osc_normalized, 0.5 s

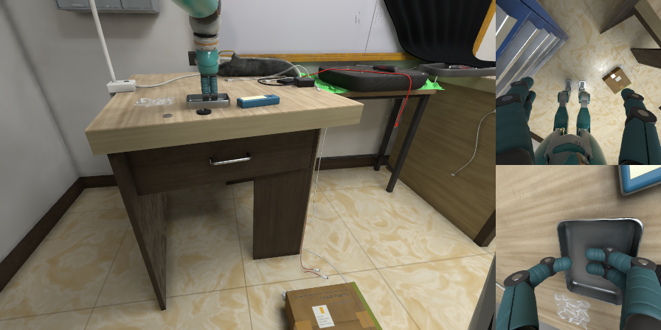R 648 -549 14, 26 -22 -94, -69 64 -34, 17, tips 0 -17 130, 12 17 131, -12 18 131. L 480 -22 249, 0 0 -100, 0 -100 0, 126, tips 0 75 145, 12 -74 147, -12 -74 147. Camera 149 -72 178, 52 -69 -50, -80 -60 0

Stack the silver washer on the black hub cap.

[-0.013, 0.019, 0.133, -0.003, 0.006, 0.007, 0.74, 0.000, 0.000, 0.000, 0.000, 0.000, 0.000, 0.000, -0.013, -0.007, 0.000, 0.000, 0.000, 0.000, 0.000, 0.000, -1.00, 0.000, 0.000, 0.000, 0.000, 0.000, 0.000, 0.000, 0.000, 0.000]
